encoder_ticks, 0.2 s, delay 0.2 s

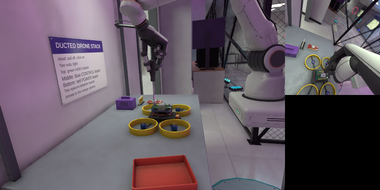R joints -20 23 81 -71 128 89, 573 70 1140, 0 1 -100, -43 -90 -1, 24, tips 21 42 176, 34 86 178, 9 90 177, -15 61 80, -31 60 72. Torso joints 562. Base. Camera 383 887 1215, 28 -93 -25, -96 -27 -8
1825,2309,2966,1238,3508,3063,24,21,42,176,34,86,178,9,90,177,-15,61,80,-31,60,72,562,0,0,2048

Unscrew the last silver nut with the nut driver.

1791,2156,3170,1298,3154,2945,10,25,71,167,31,70,173,9,77,172,-15,62,79,-30,59,73,562,0,0,2048
